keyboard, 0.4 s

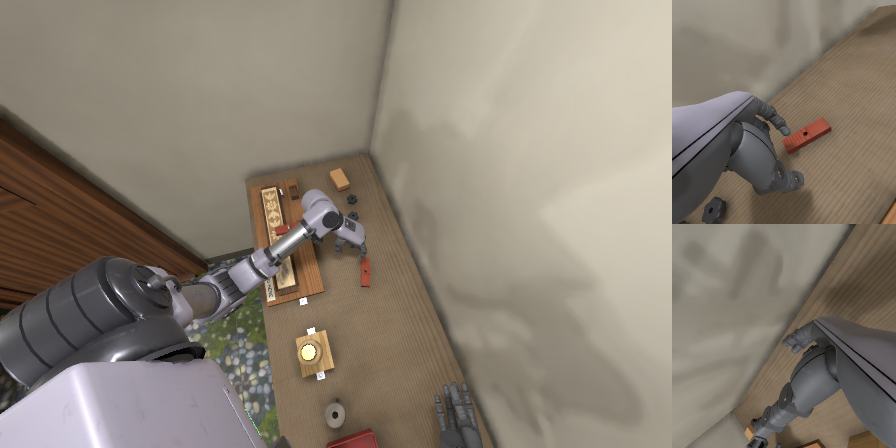R 260 650 -68, -5 8 100, 47 88 -5, 96, tips 15 -12 123, 26 105 124, 5 106 125, -16 106 122, -40 102 103. L 47 780 293, -2 98 -21, -99 0 10, 33, tips 15 -13 125, 23 -79 125, 5 -43 74, -11 -40 66, -27 -38 59. Base. Head 50 63. Camera 1651, 0 89 45, 100 0 0

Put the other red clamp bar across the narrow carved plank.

L> d39 f10 s19 k9 q11 j2
